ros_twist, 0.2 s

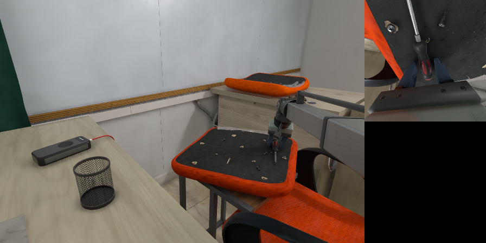R 828 718 682, 24 23 -94, -50 86 8, 46. Camera -79 277 1133, 58 74 -34, 78 -62 -2

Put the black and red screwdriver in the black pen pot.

twist: {linear: {x: 0.002, y: 0.002, z: -0.006}, angular: {x: 0.00, y: 0.00, z: 0.00}}
gripper: {position: 0.046}
